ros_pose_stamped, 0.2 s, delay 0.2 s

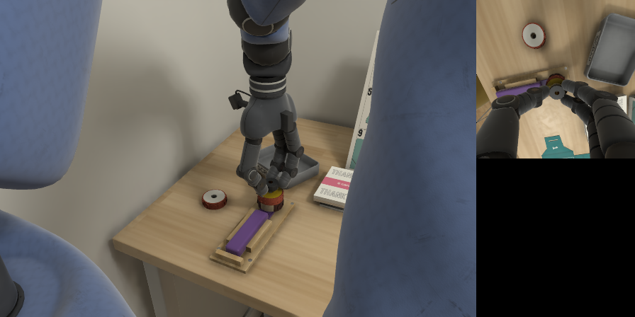R 561 199 74, 0 0 -100, 100 -8 0, 20, tips 0 -22 177, 15 20 178, -15 20 178. Camera 33 -227 553, 61 58 -53, 66 -75 -6
pose: {position: {x: 0.5609, y: 0.1993, z: 0.0741}, orientation: {x: -0.734, y: -0.679, z: 0.001, w: 0.002}}
gripper: {position: 0.0197}
thumb: {thumb_x: 0.0000, thumb_y: -0.0218, thumb_z: 0.1767}
index: {index_x: 0.0152, index_y: 0.0202, index_z: 0.1779}
middle: {middle_x: -0.0152, middle_y: 0.0205, middle_z: 0.1779}

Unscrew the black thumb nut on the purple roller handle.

pose: {position: {x: 0.5608, y: 0.2014, z: 0.0747}, orientation: {x: -0.844, y: -0.537, z: -0.001, w: 0.001}}
gripper: {position: 0.0332}
thumb: {thumb_x: 0.0000, thumb_y: -0.0294, thumb_z: 0.1766}
index: {index_x: 0.0152, index_y: 0.0272, index_z: 0.1778}
middle: {middle_x: -0.0152, middle_y: 0.0275, middle_z: 0.1778}
